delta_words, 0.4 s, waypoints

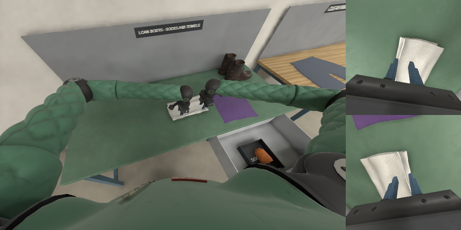R 213 642 541, -6 98 16, 33 17 -93, 28. L 53 640 485, -6 98 17, -32 -18 93, 28. Base. Head -8 54. Camera 917, 0 81 58, 100 0 0

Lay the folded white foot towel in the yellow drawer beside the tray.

R down 24 away 5 open 27 L left 2 down 24 away 4 open 28 B500500500
